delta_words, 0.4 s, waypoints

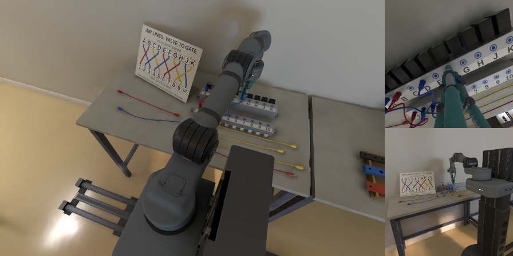R 269 710 716, 0 100 0, 100 0 -6, 12. Base. Camera 800, 0 82 58, 100 0 0

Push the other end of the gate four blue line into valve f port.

R left 1 down 17 away 1 tipaway 0 close 12 B500500500
